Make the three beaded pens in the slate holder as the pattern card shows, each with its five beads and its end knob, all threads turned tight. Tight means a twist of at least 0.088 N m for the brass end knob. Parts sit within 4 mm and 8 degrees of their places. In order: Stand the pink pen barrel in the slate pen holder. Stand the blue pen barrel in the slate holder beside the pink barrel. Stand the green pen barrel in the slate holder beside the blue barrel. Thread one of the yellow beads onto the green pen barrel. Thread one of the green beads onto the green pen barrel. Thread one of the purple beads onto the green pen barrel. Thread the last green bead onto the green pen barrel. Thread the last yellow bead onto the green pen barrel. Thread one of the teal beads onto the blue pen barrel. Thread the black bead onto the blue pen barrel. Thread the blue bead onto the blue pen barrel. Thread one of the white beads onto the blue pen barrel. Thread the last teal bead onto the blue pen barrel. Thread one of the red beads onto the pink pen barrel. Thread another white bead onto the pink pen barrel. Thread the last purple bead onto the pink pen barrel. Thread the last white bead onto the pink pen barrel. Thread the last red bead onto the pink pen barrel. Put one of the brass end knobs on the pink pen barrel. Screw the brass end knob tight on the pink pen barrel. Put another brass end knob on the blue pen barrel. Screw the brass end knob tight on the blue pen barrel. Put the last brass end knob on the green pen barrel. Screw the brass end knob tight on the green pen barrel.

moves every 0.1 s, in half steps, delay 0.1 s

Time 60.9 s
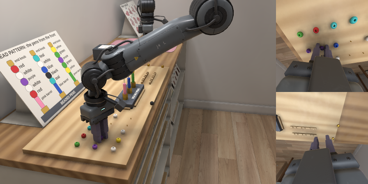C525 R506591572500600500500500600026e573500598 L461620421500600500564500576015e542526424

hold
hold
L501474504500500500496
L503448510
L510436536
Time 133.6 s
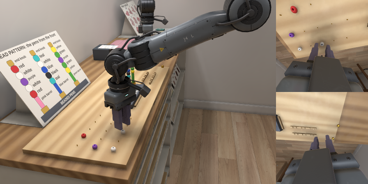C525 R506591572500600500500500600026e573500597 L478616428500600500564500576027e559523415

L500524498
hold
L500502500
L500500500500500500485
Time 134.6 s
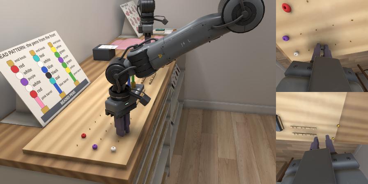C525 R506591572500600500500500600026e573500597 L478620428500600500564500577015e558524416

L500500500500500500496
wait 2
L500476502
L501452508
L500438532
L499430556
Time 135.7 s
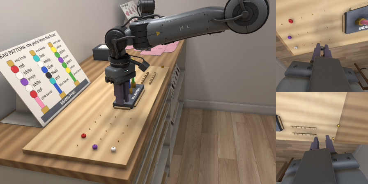C525 R506591572500600500500500600026e573500597 L479595447499600500564500577015e558523408

L498436578
L500440581500500498500
L497446584
L497456584
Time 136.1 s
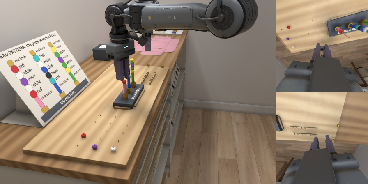C525 R506591572500600500500500600026e573500597 L478582465500600500564500577015e545525406

L500464581
L499472568
L500482546
L501490526
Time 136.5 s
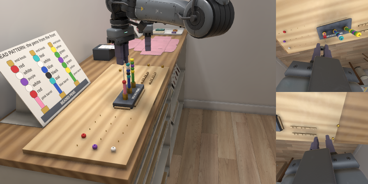C525 R506591572500600500500500600026e573500597 L478576480500600500564500577015e536526411

L500496512
hold
hold
hold
L500516500
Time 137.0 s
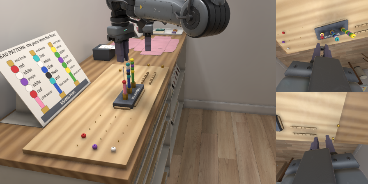C525 R506591572500600500500500600026e573500597 L479575481500600500564500577015e535526412

L500534502
L500540500
L500542500
L500552500
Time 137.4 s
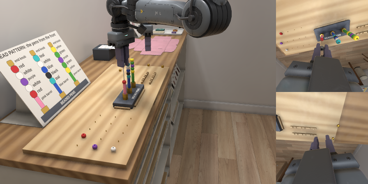C525 R506591572500600500500500600026e573500597 L478582482500600500564500577015e538526414

L500560500
L500548500
L500530500
L500516498
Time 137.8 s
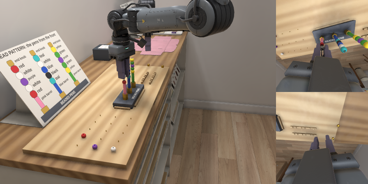C525 R506591572500600500500500600026e573500597 L478593482500600500564500577015e540526417

hold
hold
hold
hold
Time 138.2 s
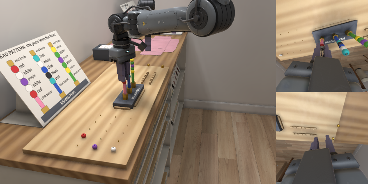C525 R506591572500600500500500600026e573500597 L479595481500600500564500577015e540526417

L500498500500500500512
hold
hold
hold
hold
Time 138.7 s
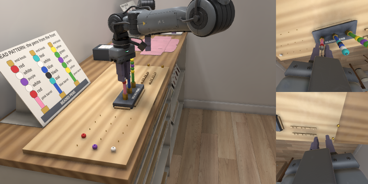C525 R506591572500600500500500600026e573500597 L479594481500600500564500577027e540526417

hold
L500486500
L500462500
L498436498
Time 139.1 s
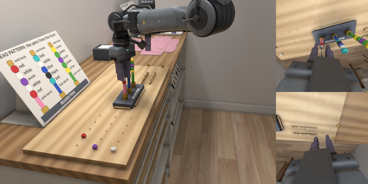C525 R506591572500600500500500600026e573500598 L479590481500600500564500577027e539526416

L495416491
L490434466
L483480431
L477518410
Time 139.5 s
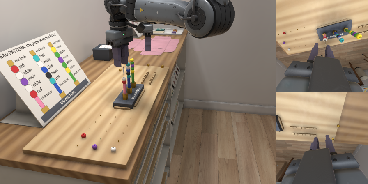C525 R506591572500600500500500600026e573500598 L476578473500600500564500577027e540526410

L475536408
L475542410
L475544410
L475544410
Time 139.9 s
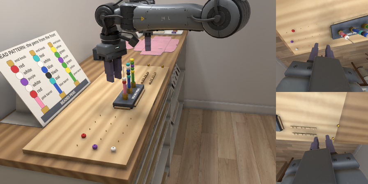C525 R506591572500600500500500600026e573500597 L470587453501600500564499577027e549525410

L475542410
L477544408
L475544410
L473542410
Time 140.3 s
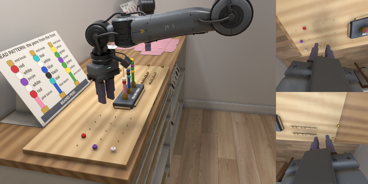C525 R506591572500600500500500600026e573500597 L465597433501600500564499576027e552525415

L473542410
L478540417
L481534427
L485524446
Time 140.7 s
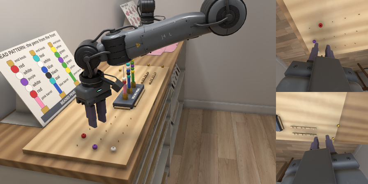C525 R506591572500600500500500600026e573500597 L460606414501600500564499576027e546526418

L488516464
L494508481
hold
L500500500
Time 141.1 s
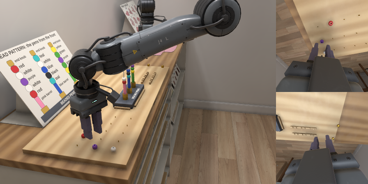C525 R506591572500600500500500600026e573500597 L458608409500600500564500577027e544526417

hold
hold
L500518500e493500507
L500536500
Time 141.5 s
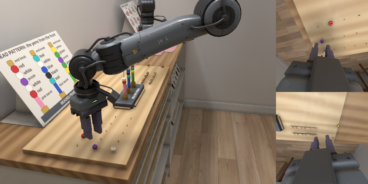C525 R506591572500600500500500600026e573500597 L458610409500600500564500577027e543526418

L500544502
L500546500
L500536500
L500524500
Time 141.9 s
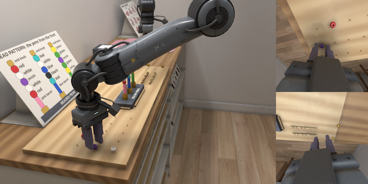C525 R506591572500600500500500600026e573500597 L458619409500600500564500577027e540526418

L500512498
hold
hold
L500500500500500500485
hold
